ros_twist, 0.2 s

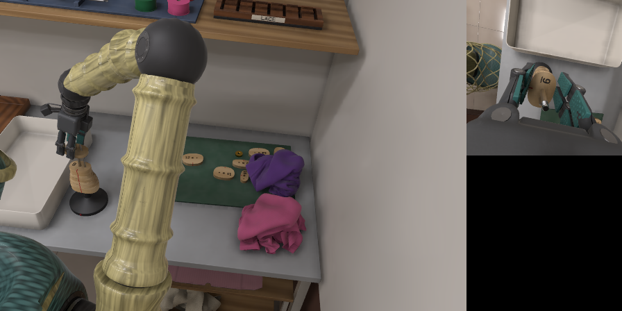R 614 135 252, 1 27 -96, 100 -4 0, 47. Base. Camera -204 -416 1058, 74 6 -67, 15 -99 8

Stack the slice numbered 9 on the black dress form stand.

twist: {linear: {x: 0.001, y: -0.015, z: -0.054}, angular: {x: 0.86, y: -0.01, z: -0.01}}
gripper: {position: 0.044}
cmd_vel: {linear: {x: 0.000, y: 0.000}, angular: {z: 0.00}}
